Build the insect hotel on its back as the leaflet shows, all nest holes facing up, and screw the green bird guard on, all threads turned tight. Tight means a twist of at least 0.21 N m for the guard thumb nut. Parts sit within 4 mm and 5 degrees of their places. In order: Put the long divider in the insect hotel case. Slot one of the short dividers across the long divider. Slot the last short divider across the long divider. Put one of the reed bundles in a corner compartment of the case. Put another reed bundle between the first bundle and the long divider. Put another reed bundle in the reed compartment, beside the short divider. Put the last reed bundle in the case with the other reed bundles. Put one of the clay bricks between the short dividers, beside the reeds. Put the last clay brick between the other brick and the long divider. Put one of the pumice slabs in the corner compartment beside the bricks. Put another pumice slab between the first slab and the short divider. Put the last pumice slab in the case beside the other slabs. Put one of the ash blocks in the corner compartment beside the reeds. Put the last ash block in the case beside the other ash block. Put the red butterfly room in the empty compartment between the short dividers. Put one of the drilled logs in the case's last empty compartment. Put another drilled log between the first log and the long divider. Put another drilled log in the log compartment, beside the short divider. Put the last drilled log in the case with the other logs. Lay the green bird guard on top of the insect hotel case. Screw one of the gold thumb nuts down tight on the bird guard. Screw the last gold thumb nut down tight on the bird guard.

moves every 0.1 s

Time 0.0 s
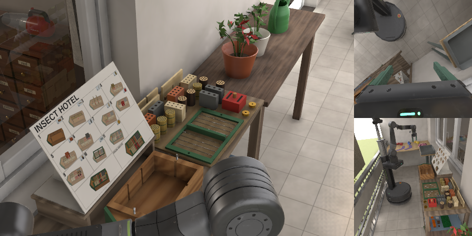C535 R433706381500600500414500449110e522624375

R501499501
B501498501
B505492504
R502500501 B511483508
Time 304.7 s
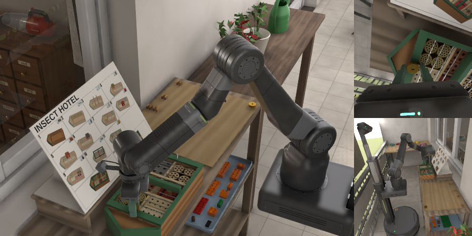C535 R467766508500600500508500600037e538649525

hold
hold
R501499501500500501492
hold
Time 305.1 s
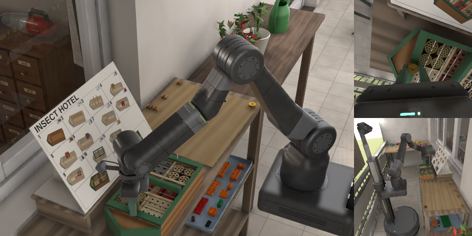C535 R467765508500600500508500600027e538649525

hold
R501499500500504500500
R501499500500522500492
R501499500500541500500
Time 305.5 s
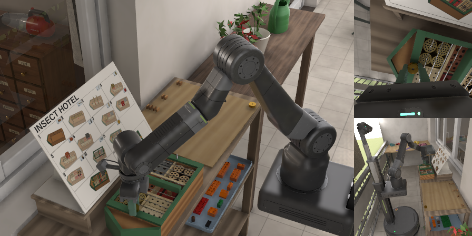C535 R467765508500600500522500597027e538649525

R501499500500550500500
R501499500500551500500
R501499500500551500500
R501499500500551500500
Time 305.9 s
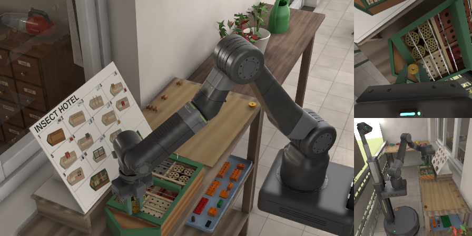C535 R467766508500600500578500562027e538649525

R501499500500551500500
R501499500500552500500
R501499500500552500500
R501499500500551500500
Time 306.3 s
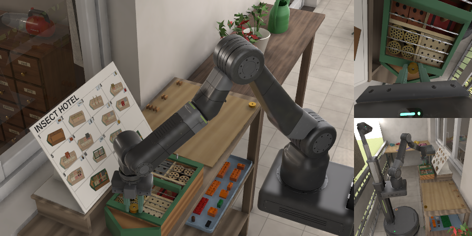C535 R467766508500600500598500479027e538649524

R501499500500551500500
R501499500500551500500
R501499500500551500500
R501499500500552500500
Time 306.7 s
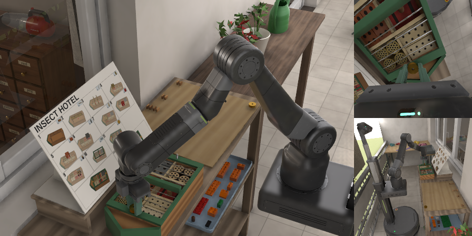C535 R467766508500600500563500422027e538649524

R501499500500552500500
R501499500500551500500
R501499500500551500500
R501499500499551500500
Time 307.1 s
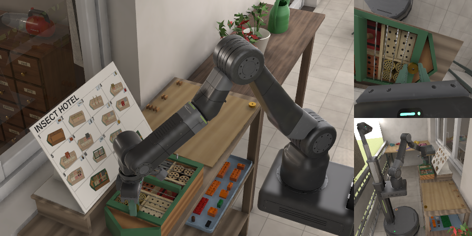C535 R467766508500600500479500402027e538649524

R501499500499551500500
R501499500500551500500
R501499500500552500500
R501499500500552500500
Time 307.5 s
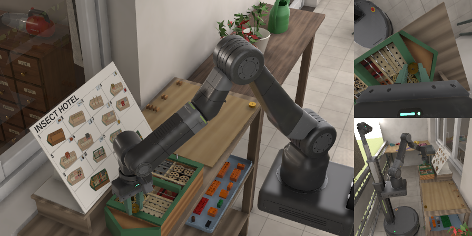C535 R467766508500600500416500446027e538649524

R501499501500551500500
R501499501500551500500
R501499501500551500500
R501499501500551500500
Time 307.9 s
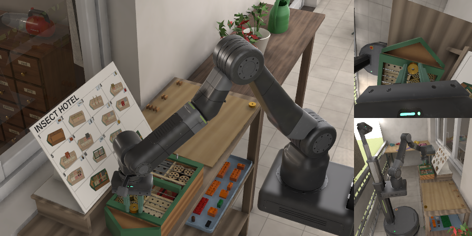C535 R467766508500600500402500520027e538649525

R501499501500552500500
R501499500500548500500
R501499500500529500500
R501499500500510500500
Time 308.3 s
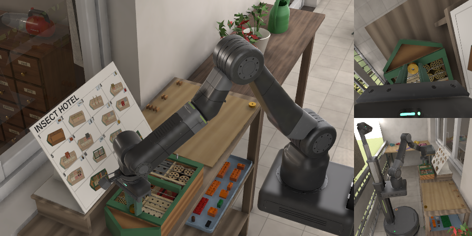C535 R467766508500600500432500574027e538649525

hold
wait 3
R501499501500500500510
hold
hold
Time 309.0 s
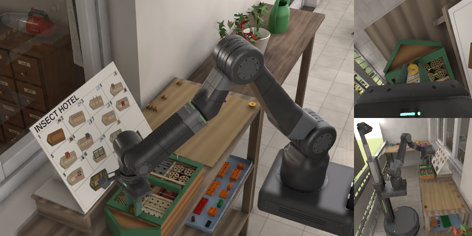C535 R467766508500600500435500576031e538649525

hold
R501499500500488500500
R501499500500465500500
R502499501500450500500
